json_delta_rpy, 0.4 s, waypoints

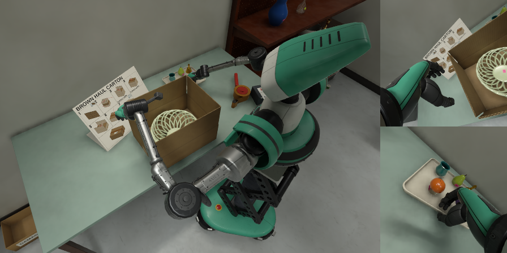R 657 -243 18, 2 0 -100, 97 -23 2, 15, tips 15 32 125, 24 62 126, 6 61 125, -10 40 66, -22 39 60. L 470 366 359, 1 0 -100, -99 17 -1, 75, tips 15 -1 125, 21 -92 125, 4 -91 126, -13 -93 121, -27 -94 107. Base. Camera -81 662 1104, 38 -46 -80, -77 -64 1

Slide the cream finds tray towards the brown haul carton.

{"right": {"position": {"x": -12.4, "y": -2.9, "z": -4.9}, "rotation": {"roll": -0.1, "pitch": 0.5, "yaw": 1.3}, "grip": 0.04, "thumb": {"thumb_x": 0.0, "thumb_y": 1.4, "thumb_z": -0.7}, "index": {"index_x": 0.2, "index_y": -10.0, "index_z": -0.4}, "middle": {"middle_x": -0.2, "middle_y": -9.5, "middle_z": -0.3}, "ring": {"ring_x": -0.8, "ring_y": 0.0, "ring_z": -0.1}, "little": {"little_x": -0.2, "little_y": 0.0, "little_z": -0.3}}, "left": {"position": {"x": 0.9, "y": -0.3, "z": -0.1}, "thumb": {"thumb_x": 0.1, "thumb_y": -0.1, "thumb_z": 0.0}, "index": {"index_x": 0.0, "index_y": -0.2, "index_z": 0.0}, "middle": {"middle_x": 0.0, "middle_y": -0.2, "middle_z": 0.0}, "ring": {"ring_x": 0.0, "ring_y": -0.2, "ring_z": 0.0}, "little": {"little_x": 0.0, "little_y": -0.1, "little_z": 0.0}}, "base": {"forward": 0.1, "left": -0.3, "turn_left": 0.0}}
